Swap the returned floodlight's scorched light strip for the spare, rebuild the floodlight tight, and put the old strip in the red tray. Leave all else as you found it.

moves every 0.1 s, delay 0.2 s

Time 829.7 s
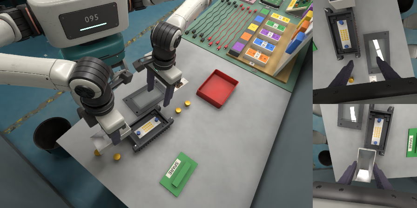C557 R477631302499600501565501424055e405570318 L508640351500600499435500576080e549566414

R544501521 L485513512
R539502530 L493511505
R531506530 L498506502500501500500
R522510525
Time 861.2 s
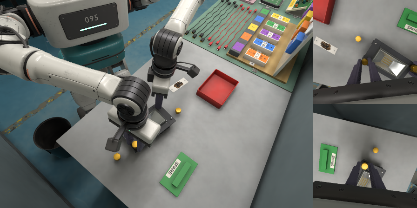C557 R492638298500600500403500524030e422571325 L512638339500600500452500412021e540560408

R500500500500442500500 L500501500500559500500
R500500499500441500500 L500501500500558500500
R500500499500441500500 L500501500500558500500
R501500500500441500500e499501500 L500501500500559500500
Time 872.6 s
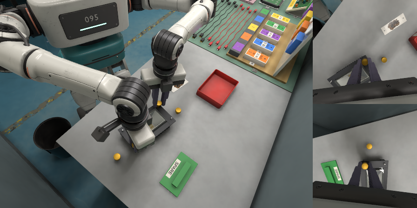C557 R492638298500600500451500587021e422569326 L512638339500600500597500526021e547578405

R500500500500519500500 L500500500500519500500
R500500500500535500500 L500500500500535500500
R500501500500526500500 L499500500500526500500
L499500500
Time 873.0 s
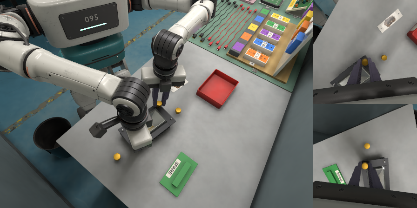C557 R492638298500600500475500597021e422568326 L512638339500600500600500501021e548579404

R500500500500502500500
hold
R500500500500501500511 L499500500500500500511
hold
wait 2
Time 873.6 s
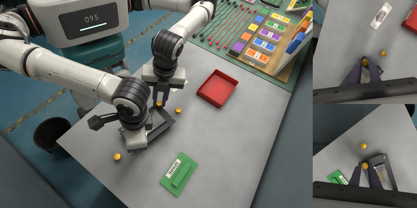C557 R492638298500600500483500598021e422568327 L512638339500600500600500493021e548580404

hold
hold
R500500500500496500500 L500500500500496500500e500496502
R500498500500477500500 L500498500500477500500e499493502
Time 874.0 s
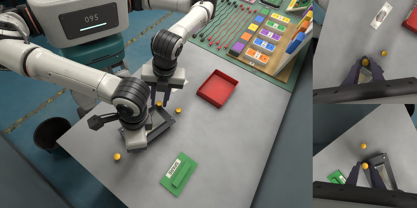C557 R492638298500600500483500599032e422568327 L512638339500600500600500492032e547580404

R500496499500458500500 L500496500500457500500
R500492499500449500500 L500493500500449500500
R499490499500447500500 L501491500500447500500
R495489499500447500500 L503491500500446500500
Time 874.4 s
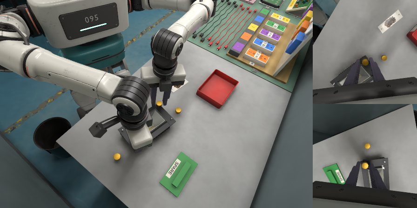C557 R492637298500600500443500582032e422569326 L512637339500600500593500536032e547577405

R492491498500447500500 L505492499500446500500e499488504
R488494496500447500500 L508495499500446500500e500489506
R484498494500447500500 L511499499500447500500e502493506
R480503492500447501500 L515505500500447500500
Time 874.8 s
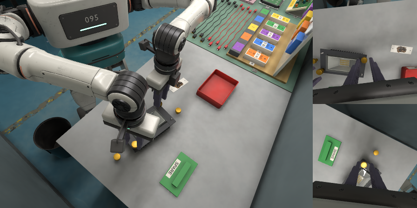C557 R490633297500600500401500516032e419569324 L513633339500600500538500593032e546572406

R479508493500447500500 L519509499500446500500
R481513494501447500500 L521513498499446500500
R484515494501447500500e484507493 L521516498500447500500
R489516496500447500500 L521516499500447500500
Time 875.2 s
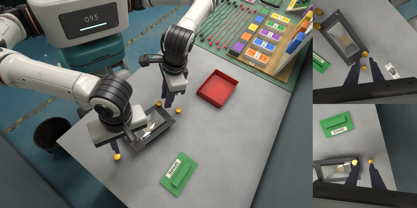C557 R481635294500600500421500439032e410572319 L520636339500600500458500591032e548572409

R493516497500447500500 L518514500500447500500e503498505
R496514499500447501500 L514511499500447500500
R498511499500447500500 L512508499500446500500
R500508500500447500500 L508506500500446499500
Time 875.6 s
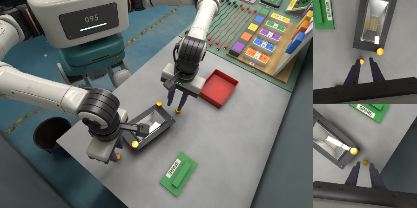C557 R477642292500600500489500401032e406576317 L529643339500600500405500532032e550572411

R500505500500451500500 L505504500500451499500
R500503500500470500500 L502502500500470500500
R500501500500490500500 L501500500500489500500
hold
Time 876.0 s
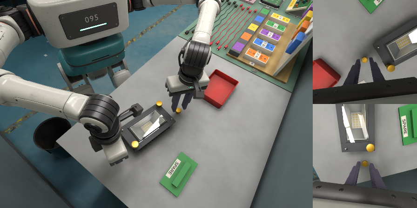C557 R476645292500600500559500419032e405579315 L532645339500600500409500459032e550571412

hold
R500505500 L499506500
R501511500501500500500 L499511500
R501512500 L500511500
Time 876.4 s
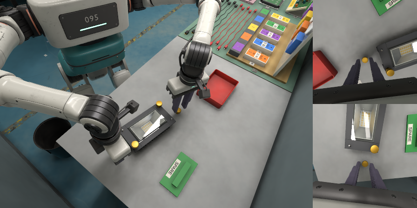C557 R477645292500600499562500421032e405579315 L532645339500600500411500455032e550572411

R500508500 L501508500499500500500
R500503500 L500505500
hold
hold
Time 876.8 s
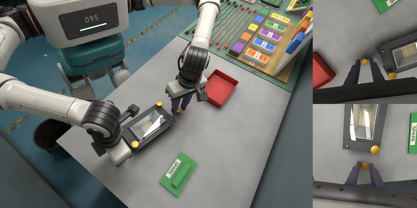C557 R477649292500600500562500422032e405581315 L532649339500600500410500456032e551573412

R500500500500500500468 L500500500500500500468
hold
R500501500
hold
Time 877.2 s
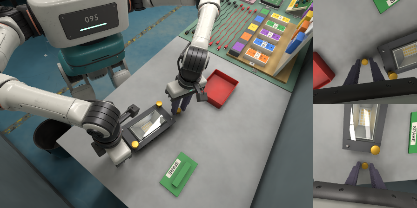C557 R477649292500600500562500422031e405581315 L532650339500600499410500456026e550573412

hold
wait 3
R500497501500477500500 L500496500500478500500e496492499
R501492503500455500500 L499491499500456500500
R503484508500447500500 L496483494500449500500
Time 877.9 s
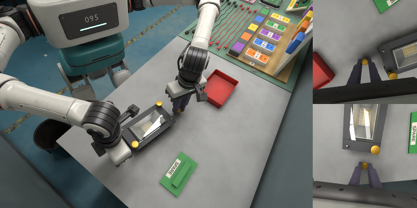C557 R477649292500600500572500431021e405581315 L532649339500600500417500444021e550572412

R505478515500446500500e501488503 L493478490500448500500
R507474524500447500500e501485504 L488474483500448500500
R508473530500447500500 L484473478500448500500
R509475530500446500500 L483476477500448500500
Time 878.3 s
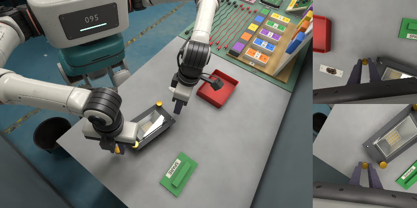C557 R478640299500600500600500505021e405577316 L529640334500600499481500402021e544566408

R508479527501446501500 L485480478500448500500
R506485519501447501500 L489485484500448500500
R503491512501451500500 L493491490500451500500
R501496506500469500500 L497496495499470500500
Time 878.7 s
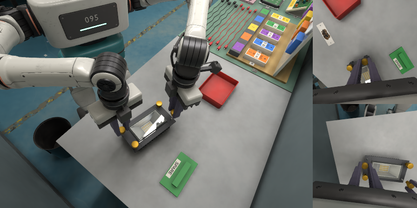C557 R481631311499600500557500582021e408575317 L523631324500600500565500424021e533561399

R500499501500489500500 L500499499499490500500
R501500500
L500500500
R500501500
